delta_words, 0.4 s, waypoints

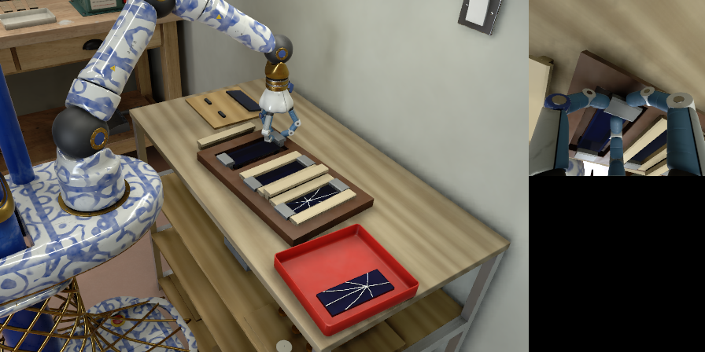R 52 715 1152, 1 100 -5, 57 -5 -82, 28, tips 0 -20 132, 21 11 133, -20 11 132. Base. Camera 1592, 2 59 80, 100 -3 0

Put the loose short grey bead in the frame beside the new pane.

R down 9 tipaway 0 close 14t500503499i487495492m514498492 B500500500
